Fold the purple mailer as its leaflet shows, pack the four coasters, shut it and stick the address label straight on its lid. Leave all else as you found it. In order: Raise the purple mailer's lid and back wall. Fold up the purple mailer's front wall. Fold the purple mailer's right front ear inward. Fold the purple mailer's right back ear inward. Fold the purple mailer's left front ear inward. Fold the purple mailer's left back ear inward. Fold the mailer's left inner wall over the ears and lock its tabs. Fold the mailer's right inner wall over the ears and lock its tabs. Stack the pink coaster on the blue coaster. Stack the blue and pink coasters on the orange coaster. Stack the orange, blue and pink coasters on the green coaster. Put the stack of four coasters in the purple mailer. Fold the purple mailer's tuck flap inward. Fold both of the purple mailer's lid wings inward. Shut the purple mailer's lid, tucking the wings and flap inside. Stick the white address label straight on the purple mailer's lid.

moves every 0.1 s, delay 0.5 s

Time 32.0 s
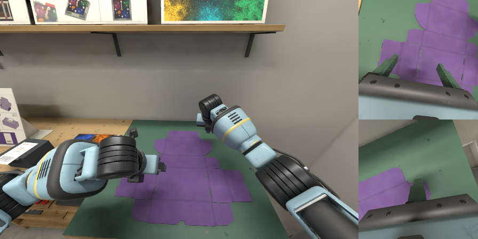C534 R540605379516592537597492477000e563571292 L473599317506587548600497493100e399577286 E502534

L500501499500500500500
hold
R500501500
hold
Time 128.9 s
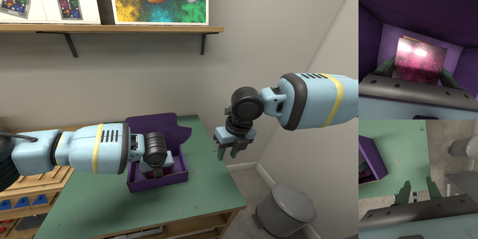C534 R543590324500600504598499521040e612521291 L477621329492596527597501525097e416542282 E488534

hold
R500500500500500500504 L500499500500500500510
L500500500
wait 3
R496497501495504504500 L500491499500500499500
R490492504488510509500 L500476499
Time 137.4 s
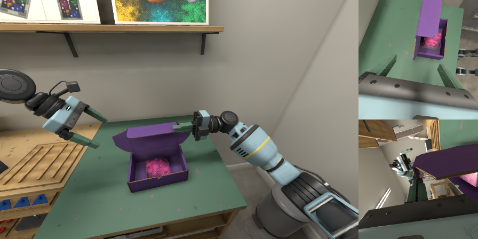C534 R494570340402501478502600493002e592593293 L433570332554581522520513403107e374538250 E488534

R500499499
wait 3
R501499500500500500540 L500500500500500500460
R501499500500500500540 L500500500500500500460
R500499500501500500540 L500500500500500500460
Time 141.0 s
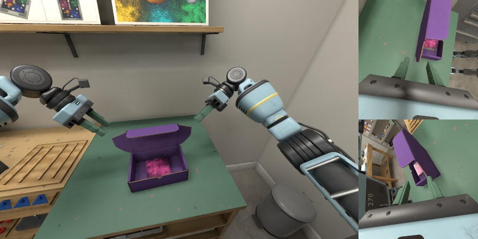C534 R517568352431563464500550587044e585564307 L434571338557582510520498402044e381538259 E488534

hold
hold
hold
hold
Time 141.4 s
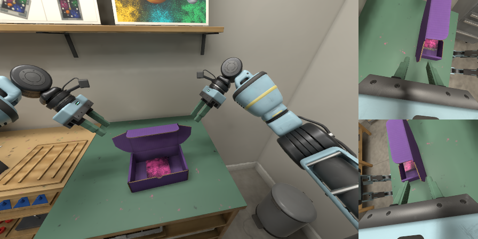C534 R515568355442578479485515598044e585560308 L434571337557582510520498402044e381538259 E488534

hold
R500501500 L501500500
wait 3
R492516495506501501500 L511515495506499501500
R485531490511502502500 L522529492511498502500
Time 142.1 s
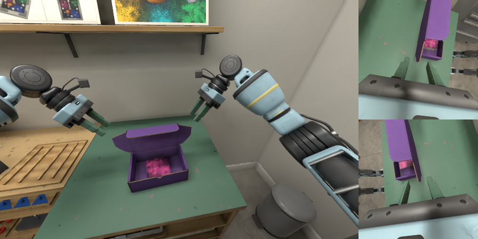C534 R515568356445582486478502598044e585559308 L434571337557582510520498402044e381538259 E488534

R482534490508501502500 L524532496508499502500
R482527496 L519526503e503508504
R486520500 L513520505e505505506
R492512500 L507512503e503504504
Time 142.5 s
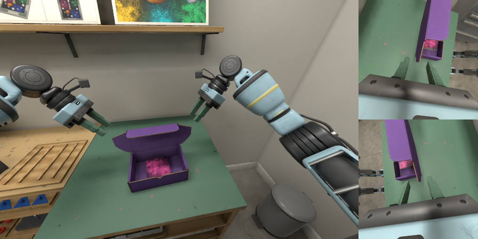C534 R514568356445582487479501598044e585559308 L435572337556582511520499402044e381538259 E488534

R497504499 L503504501e501502501
hold
hold
hold
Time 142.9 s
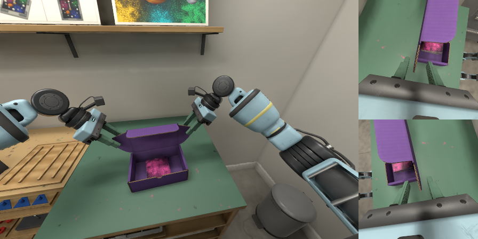C534 R507582353443582496480491598044e588569305 L444585336554582519521509403044e378543257 E488534

R500501500500500500460 L500500500500500500460
R500500500500500500460 L500500500500500500460
R500500500500500500464 L500500500500500500460
L500500500500500500472
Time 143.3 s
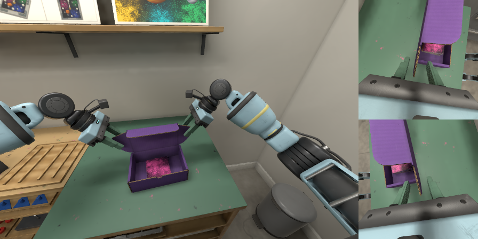C534 R505583352443582496480491598044e587570305 L445586337554582519521509403044e379544258 E488534

R500500500
hold
R501500500500502500500 L500500500500499500500
R501500498500508501500 L501500500500492499500
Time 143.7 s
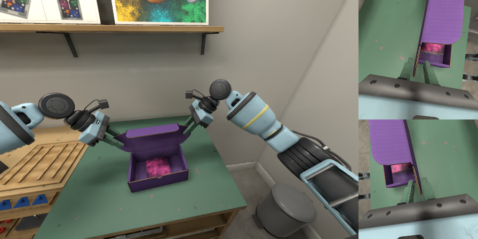C534 R505584352443582496480491598022e587570305 L445586337554582519521509403028e379544258 E488534

R501500496500515501500 L501500499500483498500
R500500494500523502500 L502500496500475497500
R499500493499529503500e519506491 L503500494500471497500e489487485
R498500493499530503500 L505500494500470497500
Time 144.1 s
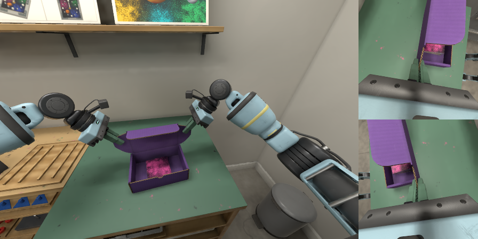C534 R505584352443582496480491598002e587570305 L445586337554582519522509403002e379544258 E488534

R498500493499529502500 L505500494499471497500
R497500493499529502500e502502498 L506501494499472497500e500496500
R496500494499529502500e496504500 L507501495499472497500e503509506
R495500494499530502500 L508502496499470497500e507514512
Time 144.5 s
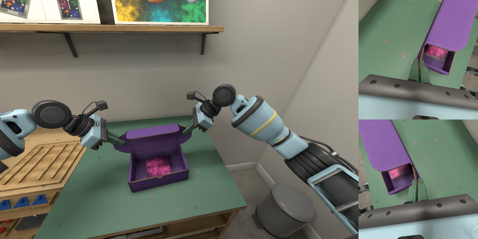C534 R506584350442580512507491599002e592573303 L446587336549580535548509413002e376543254 E488534

R494500494499531502500 L508502497499469496500
R494500495499529502500 L508502498499470496500
R494500496499527502500 L508502499499473497500
R495500497500520502500 L507502499499480497500
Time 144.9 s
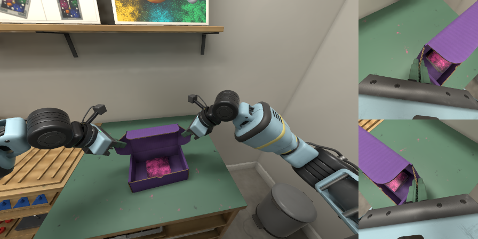C534 R505584348448578533545492589002e597575300 L447587334534578552578507438002e374538251 E488534

R497500499500509501500 L504502499499491498500
R498500500
hold
hold
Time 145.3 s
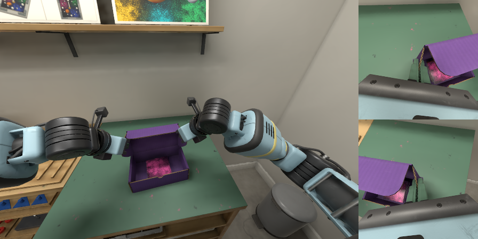C534 R503584345467577555583496556002e590577302 L450586333507576564599504484002e379541257 E488534

R499500500500499500540 L502501500498501499540
R499500500500499500540 L502501500498501499540
R499500500500500500540 L501501500499500499537
R499500500500500499527
hold
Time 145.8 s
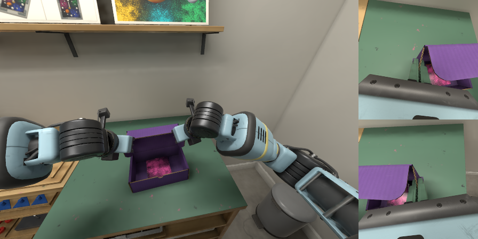C534 R502584345473576559590497544002e585578303 L451586332500576565600503497002e383541261 E488534

hold
R502496497500499500500 L499496496500501500500
R505488491500497500500 L499488490500503501500
R510479486500492500500 L496479483500508501500e488486485
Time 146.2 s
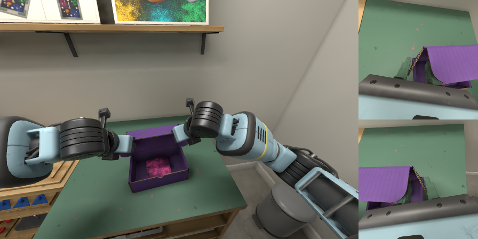C534 R502584345473576559590498544041e584578303 L452587332501577564600502497045e383542261 E488534

R516473484500485499500 L492474478499515501500
R516477492501480499500 L489478485501520501500
R512489506502477502500 L487489500503523499500
R509498517502475505500 L485497512504525497500
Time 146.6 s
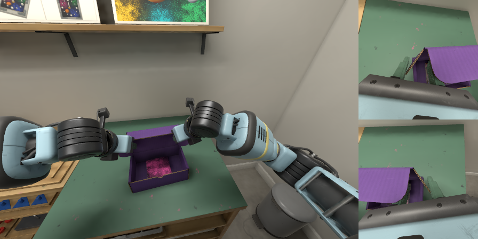C534 R502583344473577558589497546046e584577303 L451585331501577564600502496046e382541261 E488534

R508499520503475506500 L485498515505525496500
R508498518504476506500 L486497514506525496500
R508498516504476505500 L486498512506524497500
R506500516503476505500 L486501512506524497500
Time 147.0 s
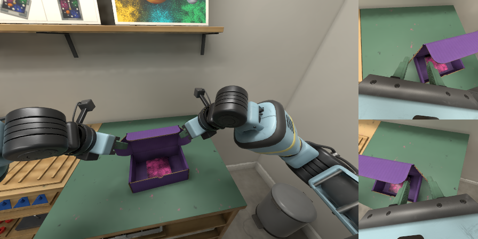C534 R508574339463576553579496562046e593573303 L448577325513576563597503476046e375537252 E488534

R504504517503476505500 L489504514506524497500
R501507516504475506500 L492506514506524497500e505516509
R499509514504475506500 L495509514506525497500e510517517
R499511514504475505500 L496510514506526497500e514518521
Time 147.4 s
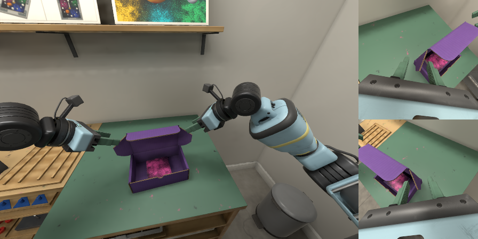C534 R511573346440571537551498586046e603575297 L443576330540571558582501443046e368542242 E488534

R499512514504475505500 L496512513506525497500
R498509511503480504500 L497508510505520497500
R499505505501490502500 L499505505503511498500
hold
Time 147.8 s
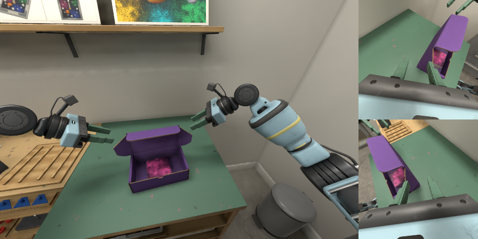C534 R513575354423563512512496599046e602577297 L437577336564563543553503415046e368549243 E488534

hold
hold
R491505492506498501500 L510505494506499502500
R484509484511496502500 L521508487511499503500
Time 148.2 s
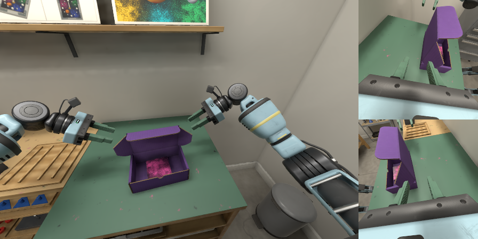C534 R512579359419557489480492598046e591576301 L436582341579557523523508403046e375556252 E488534

R484507480508497502500 L524506484
R488503481 L520503486503500500500
R488503482 L520503490e498498498
R485503483 L521503492
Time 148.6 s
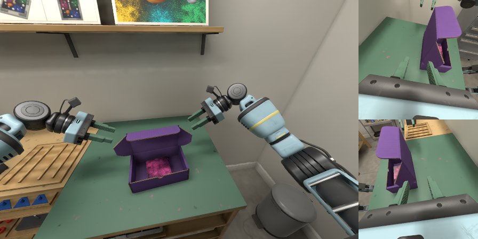C534 R512579359419557489480490597046e591576302 L436582341579557524522510403046e376557253 E488534

R481502486 L522501496
R480501489501499501500 L522501499501500500500
R486503487506499502500e503505496 L519503495505500502500
R494505484511499502500 L514505489510501503500
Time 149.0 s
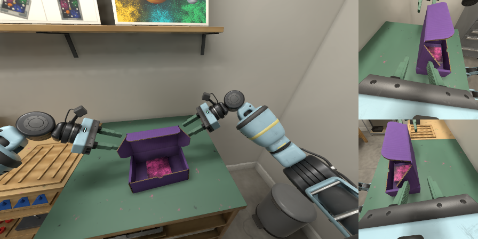C534 R506582351418557491477481595046e592582299 L446584335577556530523519405046e372559248 E488534

R500505485511494501500 L508505487511506504500
R502505488511488499500 L504505488510512506500
R502509489518485498500 L503509489515515511500
R502512488523485498500 L505512488519515513500e498500497
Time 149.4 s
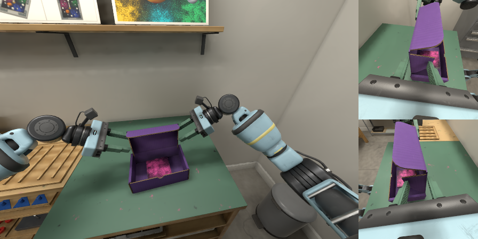C534 R499582345418557491476480595046e591584298 L454585333577556530523520405046e373558250 E488534

R502508490516490499500 L504509490514510509500
R501502496
hold
R499501501500500500500
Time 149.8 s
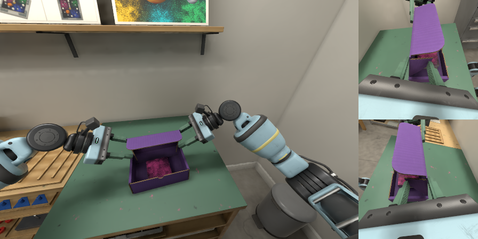C534 R498585339419558492465462586046e594586296 L458587328576557531509538408046e372560247 E488534

hold
R500501499502499499500 L500502499501502502500
R500506495512493496500 L502507496508508509500
R501511491522486493500 L504512492516514516500
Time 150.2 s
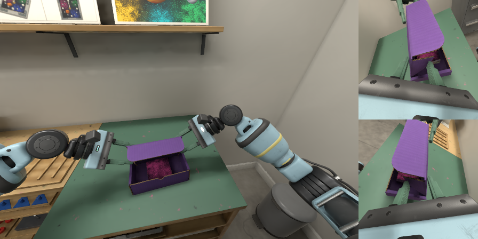C534 R499587336420560494455447572046e596588294 L459590325574559532494553415047e371560246 E488534

R501514490526482490500 L505514490519517521500
R500513491525483489500 L504513492518516522500
R500507495516490493500 L503509496511510515500
hold
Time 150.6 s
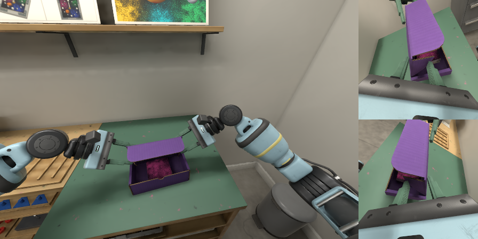C534 R499588336421561494453446570046e596587294 L459590324573560531491554417047e371560246 E488534

hold
R500500500500500500500
R501501499500499499540 L500499498e499496499
R506507495500492493540 L492489489499497499500e492490489
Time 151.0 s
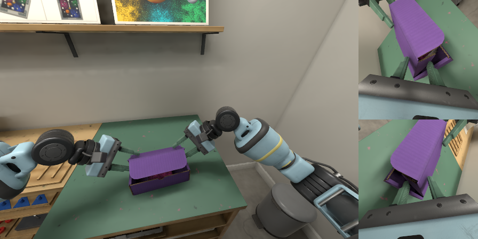C534 R499593332431572501432435534046e597586295 L460595321562572533457566438047e372558248 E488534

R511512491499484487540 L484479479497492498500
R505508493500482483534 L484481473493486496500
R495500498501483483500 L489489472489482493500
R491497501501486485500 L492496473487479491500
R492498500500489488500 L495500474485477490500
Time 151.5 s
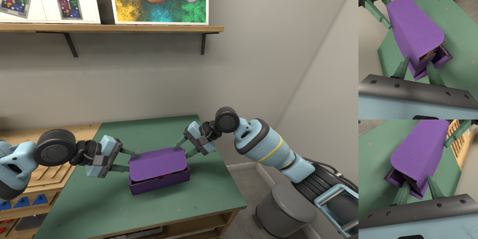C534 R500593332432573501431435531048e597586295 L460596321561573533454565440047e372557248 E488534

R496499500500494493500 L501501474485476489500
L507500476485476489500
L515499479484476490500
L522499483484477490500
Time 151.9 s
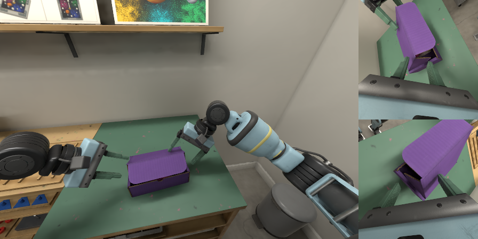C534 R502596329448585489415449515096e590579301 L455589312558572537467562429046e366553238 E488534

L529498489486478490500e512499527
L533498495488481492500e516500536
L539498505490485494500e525502547
L544499513492488495500e535504553
